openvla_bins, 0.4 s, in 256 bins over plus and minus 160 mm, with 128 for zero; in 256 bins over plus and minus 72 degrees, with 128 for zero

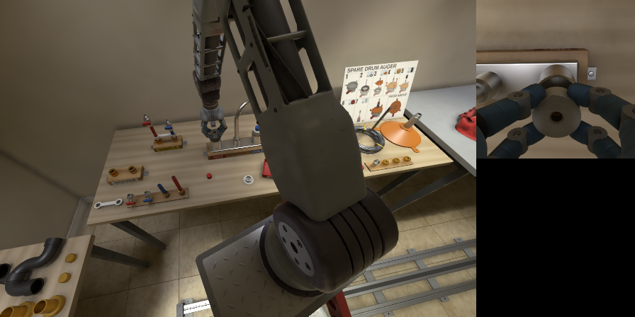R -104 -116 806, 0 59 80, -98 15 -11, 17, tips 19 -16 146, 18 18 146, -18 18 146, -18 -16 146. Base. Head -28 54. Camera 721, 0 -59 -81

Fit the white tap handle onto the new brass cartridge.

128 133 134 128 128 128 5 128 128 128 128 128 128 128 128 128 128 128 128 128 128 128 128 128
